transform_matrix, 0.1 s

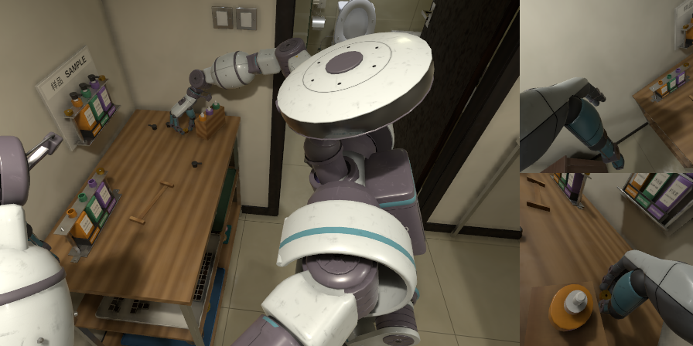R 744 -632 841, 0 0 -100, 81 58 0, 21, tips 21 35 153, 34 75 155, 9 78 154. L 608 307 1306, 0 0 -100, -100 0 0, 119, tips 22 14 152, 30 -130 154, 6 -130 154. Base. Camera 157 497 1761, 14 -70 -70, -98 -20 1
right matrix: -0.584 0.812 -0.002 0.744 0.812 0.584 -0.001 -0.632 0.001 -0.002 -1.000 0.841; gripper: 0.021; thumb: 0.021 0.035 0.153; index: 0.034 0.075 0.155; middle: 0.009 0.078 0.154
left matrix: 0.002 -1.000 0.003 0.608 -1.000 -0.002 -0.002 0.307 0.002 -0.003 -1.000 1.306; gripper: 0.119; thumb: 0.022 0.014 0.152; index: 0.030 -0.130 0.154; middle: 0.006 -0.130 0.154
base: 0.000 0.000 0.000

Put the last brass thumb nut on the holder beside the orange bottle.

right matrix: -0.584 0.812 -0.002 0.744 0.812 0.584 -0.001 -0.632 0.001 -0.002 -1.000 0.843; gripper: 0.006; thumb: 0.022 0.040 0.152; index: 0.034 0.073 0.155; middle: 0.008 0.078 0.154
left matrix: 0.002 -1.000 0.003 0.608 -1.000 -0.002 -0.002 0.307 0.002 -0.003 -1.000 1.307
base: 0.000 0.000 -0.001
